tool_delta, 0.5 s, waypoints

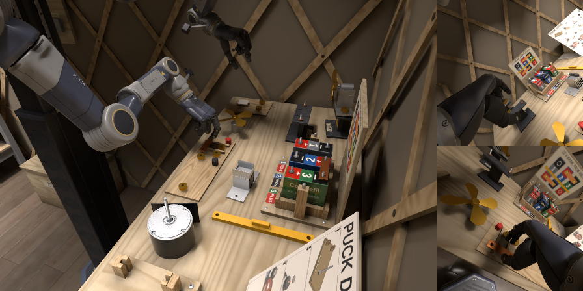R -68 511 807, 0 100 0, 92 0 -38, 30, tips 15 24 125, 24 69 125, 6 69 126, -10 40 66, -21 39 60. L 59 314 920, 37 85 -37, -60 52 60, 31, tips 15 -15 125, 15 -78 125, 6 -43 74, -10 -41 66, -22 -39 59. Base. Camera 574, -3 57 82, 100 5 0

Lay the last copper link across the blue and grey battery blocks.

R500500535501501499499i500500500m500500500r500500500l500500499 L500500500500500500499t500501500i500500500m500499499r500500499l500500499
